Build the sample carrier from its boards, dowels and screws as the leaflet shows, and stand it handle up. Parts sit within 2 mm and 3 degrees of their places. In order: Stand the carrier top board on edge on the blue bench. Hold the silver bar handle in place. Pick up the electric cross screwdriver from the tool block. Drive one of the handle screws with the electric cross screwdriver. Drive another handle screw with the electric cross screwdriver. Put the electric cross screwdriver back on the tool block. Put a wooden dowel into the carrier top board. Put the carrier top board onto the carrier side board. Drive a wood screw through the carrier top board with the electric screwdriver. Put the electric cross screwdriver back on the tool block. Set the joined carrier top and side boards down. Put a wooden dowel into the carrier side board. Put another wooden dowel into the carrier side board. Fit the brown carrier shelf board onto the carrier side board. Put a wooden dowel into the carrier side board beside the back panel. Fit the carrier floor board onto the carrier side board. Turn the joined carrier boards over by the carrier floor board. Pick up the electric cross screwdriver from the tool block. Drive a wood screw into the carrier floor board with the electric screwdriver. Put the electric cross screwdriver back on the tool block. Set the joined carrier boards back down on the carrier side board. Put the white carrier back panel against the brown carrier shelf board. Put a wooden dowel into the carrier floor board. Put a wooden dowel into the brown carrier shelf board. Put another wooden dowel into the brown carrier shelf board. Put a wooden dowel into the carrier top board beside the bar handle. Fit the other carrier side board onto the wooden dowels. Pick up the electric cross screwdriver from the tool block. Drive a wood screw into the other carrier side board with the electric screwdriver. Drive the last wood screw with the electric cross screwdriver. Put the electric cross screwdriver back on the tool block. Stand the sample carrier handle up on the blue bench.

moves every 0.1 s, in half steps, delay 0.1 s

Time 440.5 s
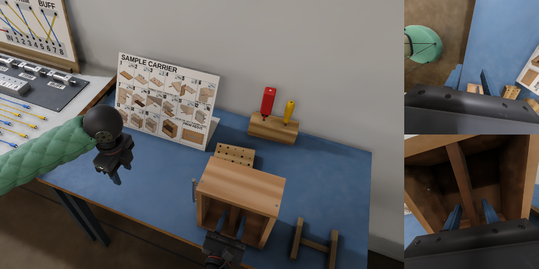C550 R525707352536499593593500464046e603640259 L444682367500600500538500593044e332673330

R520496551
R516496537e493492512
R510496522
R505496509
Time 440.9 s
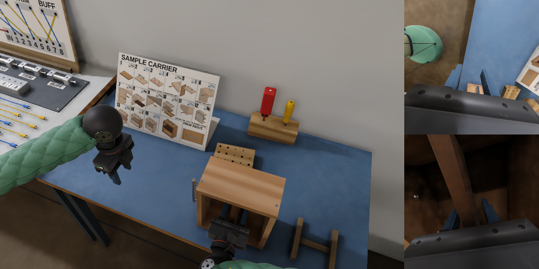C550 R529707360535499594594500465046e603638260 L444683367500600500538500593044e332673330

hold
hold
R501498498500500500460
R501498498500500500460
R500498497500500500460
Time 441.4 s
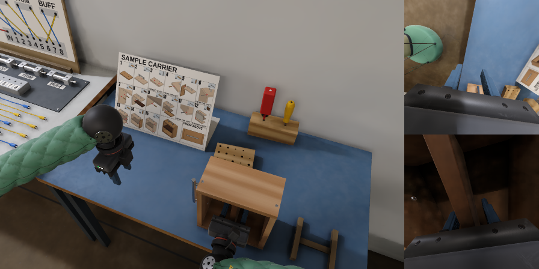C550 R529707361535499594594500465046e603638260 L444683367500600500538500593044e332673330

R501498496500500500460
hold
hold
hold
hold
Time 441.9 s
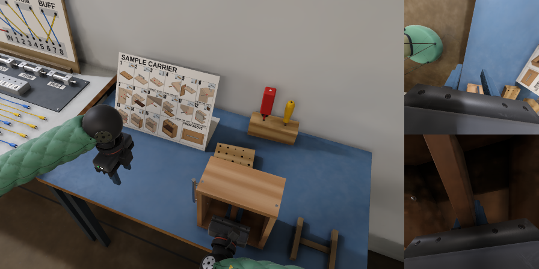C550 R529707361535499594594500465016e603638260 L444683367500600500538500593044e332673330

hold
hold
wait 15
R500482497502500504500
R500466497502500510500
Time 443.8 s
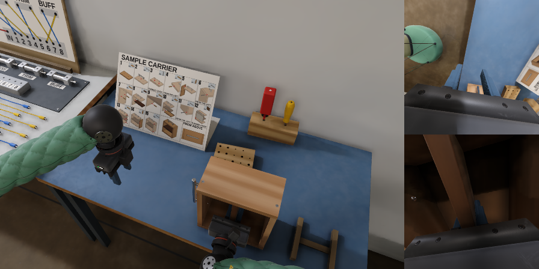C550 R529707361535499594594500465016e603638260 L444683367500600500538500593044e332673330

R500448497509500523500
R500444497516500534500e514504480
R500448497519500539500e511512481
R500456497518500541500e511514481
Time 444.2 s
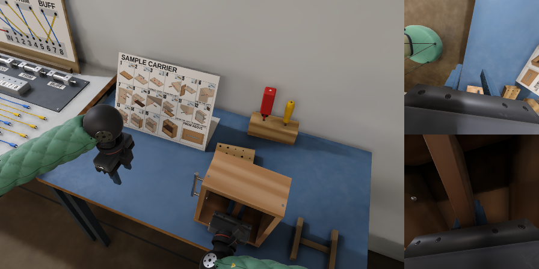C550 R529700361535500594592520465016e606638255 L444682367500600500538500593044e332673330

R500468497516500540500e507522482
R501476498518500538500e507524482
R501482498518500538500e502528486
R500484497516500540500e503528484
